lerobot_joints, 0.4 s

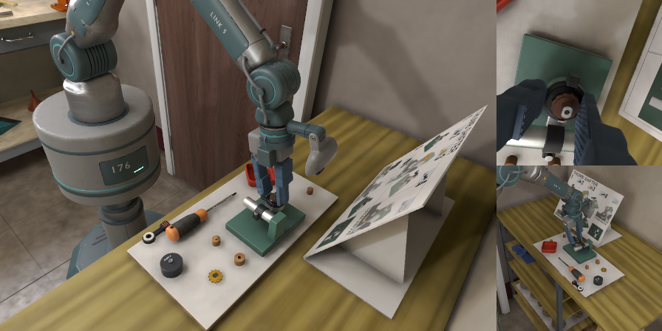R joints -14 36 94 -2 39 99, 652 145 88, 20 2 -98, 97 11 20, 33. Torso joints 130. Base. Camera 978 -271 585, -56 54 -62, 66 75 5
{"j1.pos": -13.7, "j2.pos": 36.0, "j3.pos": 93.5, "j4.pos": -2.3, "j5.pos": 38.7, "j6.pos": 98.9, "grip.pos": 37, "t1.pos": 130.0, "forward.pos": 0.0, "left.pos": 0.0, "turn_left.pos": 0.0}

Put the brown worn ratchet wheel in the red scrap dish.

{"j1.pos": -13.6, "j2.pos": 36.4, "j3.pos": 93.5, "j4.pos": -2.3, "j5.pos": 38.3, "j6.pos": 98.8, "grip.pos": 37, "t1.pos": 130.0, "forward.pos": 0.0, "left.pos": 0.0, "turn_left.pos": 0.0}
